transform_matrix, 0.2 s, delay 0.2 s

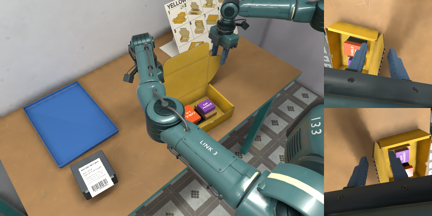R 560 -244 190, -5 11 -99, -99 15 6, 40. L 602 66 188, -9 -9 -99, 99 -15 -8, 40. Base. Camera 108 467 879, 47 -42 -78, -67 -74 -1
right matrix: -0.157 -0.986 -0.047 0.560 -0.982 0.151 0.112 -0.244 -0.104 0.064 -0.993 0.190; gripper: 0.040
left matrix: 0.140 0.986 -0.092 0.602 0.984 -0.149 -0.094 0.066 -0.106 -0.077 -0.991 0.188; gripper: 0.040
base: 0.000 0.000 0.000

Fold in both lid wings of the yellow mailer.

right matrix: -0.158 -0.986 -0.047 0.560 -0.982 0.152 0.112 -0.244 -0.104 0.064 -0.993 0.190; gripper: 0.001
left matrix: 0.140 0.986 -0.091 0.603 0.984 -0.148 -0.094 0.066 -0.106 -0.077 -0.991 0.188; gripper: 0.000
